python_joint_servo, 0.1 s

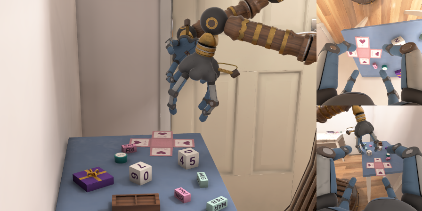R joints 99 40 -121 89 120 -69 28, 465 -166 1030, 6 98 -21, 69 -19 -69, 140, tips 0 -80 179, 80 0 179, 0 80 179, -80 0 179. L joints -12 -13 -6 117 -1 -89 -31, 480 101 962, 24 -8 -97, -64 74 -22, 110, tips 0 65 179, 65 0 179, 0 -65 179, -64 0 179. Torso joints 645. Base. Camera 609 1633 1472, -2 -95 -31, -100 2 0
right.servo_j([1.722, 0.693, -2.104, 1.547, 2.098, -1.199, 0.489])
right.gripper.move(0.140)
right.move_thumb(0.000, -0.080, 0.179)
right.move_index(0.080, 0.000, 0.179)
right.move_middle(0.000, 0.080, 0.179)
right.move_ring(-0.080, 0.000, 0.179)
left.servo_j([-0.205, -0.235, -0.106, 2.046, -0.016, -1.550, -0.540])
left.gripper.move(0.110)
left.move_thumb(0.000, 0.065, 0.179)
left.move_index(0.065, 0.000, 0.179)
left.move_middle(0.000, -0.065, 0.179)
left.move_ring(-0.064, 0.000, 0.179)
torso.move(0.645)
base.move(0.000, 0.000, 0.000)

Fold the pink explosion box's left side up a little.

right.servo_j([1.728, 0.694, -2.108, 1.553, 2.097, -1.197, 0.489])
left.servo_j([-0.205, -0.239, -0.105, 2.051, -0.017, -1.549, -0.541])
left.move_index(0.064, 0.000, 0.179)
left.move_ring(-0.065, 0.000, 0.179)
base.move(0.041, -0.015, -0.002)
